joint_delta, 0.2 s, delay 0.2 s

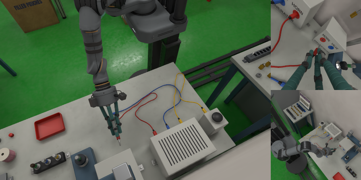R joints -4 -54 55 107 -28 -38 114, 434 536 81, 8 74 -66, 7 66 75, 18. Torso joints 823. Base. Camera 425 791 815, -18 -49 -86, -92 40 -4

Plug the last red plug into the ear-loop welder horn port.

R458582528427311505606482 B500500500
